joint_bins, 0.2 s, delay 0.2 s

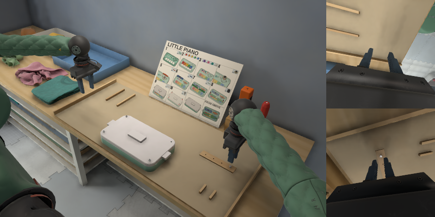R joints 105 58 -105 111 96 -85 -42, 727 -323 71, 0 0 -100, -100 -6 0, 19. L joints 114 73 -105 126 -80 92 -34, 593 378 129, 0 0 -100, -100 -6 0, 43. Torso joints 458. Camera 33 -596 802, 60 54 -59, 67 -74 1

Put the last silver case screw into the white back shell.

126 128 128 128 126 130 128 45 128 128 128 128 128 128 128 100 128
